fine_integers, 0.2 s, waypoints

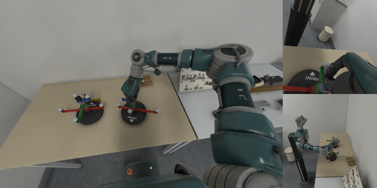R 438 -14 183, -1 -1 -100, -78 63 0, 0, tips 21 43 121, 27 49 125, 9 59 126, -10 43 56, -22 42 51. Base. Head -8 52. Camera 124 -14 632, 61 -8 -79, -14 -99 0
43816,-1370,18339,13464,-28198,74,0,2067,4254,12126,2661,4946,12509,864,5925,12629,-1023,4314,5612,-2193,4204,5119,0,0,0,-1395,9073

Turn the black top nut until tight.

43925,-1357,18312,13480,-28193,71,35,1967,6554,11026,1861,3446,11809,464,3724,11629,-1036,4340,5592,-2150,4206,5129,-12,-5,6,-1383,9071
